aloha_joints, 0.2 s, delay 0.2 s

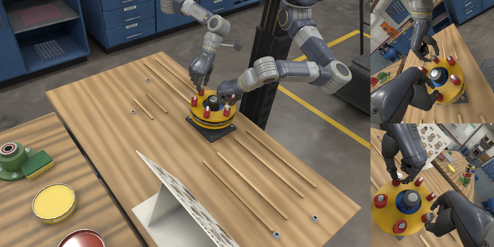R joints -4 86 -89 86 51 -79 73, 469 140 156, -1 0 -100, 95 33 -1, 17, tips 15 24 124, 15 70 125, 7 43 74, -10 40 66, -21 39 60. L joints 69 72 -74 88 101 -83 -52, 462 281 159, -2 -1 -100, -36 93 0, 0, tips 23 -39 120, 15 -63 126, 6 -44 70, -10 -41 62, -22 -40 56. Torso joints 621. Base. Camera 1129 872 896, -45 -56 -70, -80 59 4
[1.210, 1.254, -1.290, 1.542, 1.768, -1.453, -0.909, 0.00, 0.023, -0.039, 0.120, 0.015, -0.063, 0.126, 0.006, -0.044, 0.070, -0.010, -0.041, 0.062, -0.022, -0.040, 0.056, -0.061, 1.499, -1.555, 1.493, 0.888, -1.370, 1.281, 0.18, 0.015, 0.024, 0.124, 0.015, 0.070, 0.125, 0.007, 0.043, 0.074, -0.010, 0.040, 0.066, -0.021, 0.039, 0.060, 0.621, 0.000, 0.000, 0.000]

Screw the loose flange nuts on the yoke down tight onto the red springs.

[1.212, 1.255, -1.289, 1.540, 1.763, -1.452, -0.911, 0.24, 0.015, -0.021, 0.124, 0.014, -0.073, 0.127, 0.006, -0.044, 0.073, -0.010, -0.041, 0.065, -0.022, -0.040, 0.058, -0.058, 1.499, -1.555, 1.497, 0.887, -1.372, 1.283, 0.18, 0.015, 0.024, 0.124, 0.015, 0.070, 0.125, 0.007, 0.043, 0.074, -0.010, 0.040, 0.065, -0.021, 0.039, 0.059, 0.621, 0.000, 0.000, 0.000]
